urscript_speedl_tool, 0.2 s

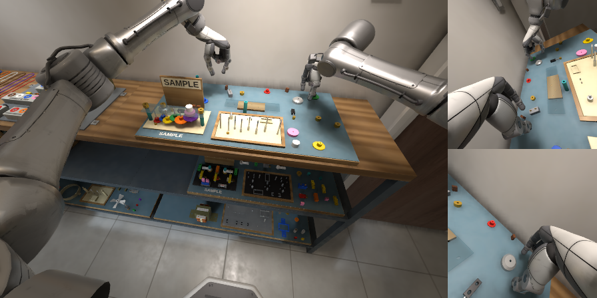R 311 365 630, 0 100 0, -1 0 100, 34, tips 13 16 134, 16 85 135, 7 47 81, -11 43 71. L -21 302 671, 0 100 0, -93 0 -38, 14, tips 15 -29 134, 17 -72 135, 7 -47 80, -11 -43 71. Base. Camera 1296, 0 74 68, 100 0 0

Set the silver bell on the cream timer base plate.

speedl(in_tool([0.000, 0.000, 0.000, 0.00, 0.00, 0.00]), a=5) # right
rq_move(173) # right
set_thumb([0.000, 0.000, 0.000]) # right
set_index([0.000, 0.000, 0.000]) # right
set_middle([0.000, 0.000, 0.000]) # right
set_ring([0.000, 0.000, 0.000]) # right
speedl(in_tool([-0.040, -0.095, 0.094, -0.01, 0.03, 0.46]), a=5) # left
rq_move(220) # left
set_thumb([0.000, 0.000, 0.000]) # left
set_index([0.000, 0.000, 0.000]) # left
set_middle([0.000, 0.000, 0.000]) # left
set_ring([0.000, 0.000, 0.000]) # left
set_base([0.000, 0.000, 0.00])
